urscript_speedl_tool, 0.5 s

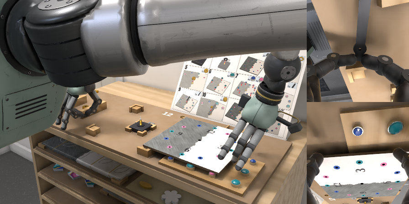R 233 404 707, -21 96 16, -61 0 -79, 105, tips 0 -63 145, 23 101 131, 0 60 146, -23 102 130. L -231 414 932, 1 100 0, 79 0 61, 6, tips 0 14 129, 23 -78 144, 0 -10 130, -23 -80 145. Base. Camera 465, 0 36 93, 100 1 0

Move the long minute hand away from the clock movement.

speedl(in_tool([0.000, 0.000, 0.000, 0.00, 0.00, 0.00]), a=5) # right
rq_move(41) # right
set_thumb([0.000, 0.000, 0.000]) # right
set_index([0.000, 0.000, 0.000]) # right
set_middle([0.000, 0.000, 0.000]) # right
set_ring([0.000, 0.000, 0.000]) # right
speedl(in_tool([0.003, -0.004, 0.024, 0.00, 0.00, 0.00]), a=5) # left
rq_move(255) # left
set_thumb([0.000, 0.000, 0.000]) # left
set_index([0.000, 0.000, 0.000]) # left
set_middle([0.000, 0.000, 0.000]) # left
set_ring([0.000, 0.003, 0.001]) # left
set_base([0.000, 0.000, 0.000])
